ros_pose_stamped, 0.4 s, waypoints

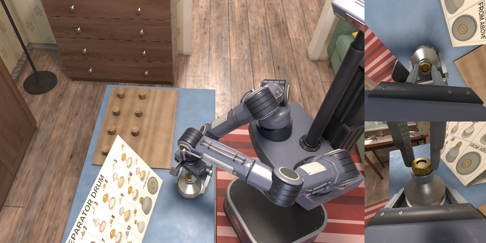R 535 -27 20, 68 60 -42, 66 -75 0, 102. L 538 -25 103, 0 0 -100, 37 -93 0, 32. Base. Camera 816 534 1213, -25 -57 -78, -91 41 0
right_pose: {position: {x: 0.5348, y: -0.0265, z: 0.0199}, orientation: {x: -0.787, y: -0.300, z: -0.504, w: 0.190}}
right_gripper: {position: 0.1015}
left_pose: {position: {x: 0.5377, y: -0.0246, z: 0.1031}, orientation: {x: -0.982, y: -0.190, z: -0.002, w: 0.001}}
left_gripper: {position: 0.0323}
base: {forward: 0.0000, left: 0.0000, turn_left: 0.000}

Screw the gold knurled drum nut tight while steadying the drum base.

right_pose: {position: {x: 0.5342, y: -0.0259, z: 0.0196}, orientation: {x: -0.789, y: -0.301, z: -0.501, w: 0.190}}
right_gripper: {position: 0.0910}
left_pose: {position: {x: 0.5378, y: -0.0245, z: 0.1027}, orientation: {x: -0.976, y: -0.216, z: -0.001, w: 0.001}}
left_gripper: {position: 0.0222}
base: {forward: 0.0002, left: 0.0002, turn_left: 0.000}
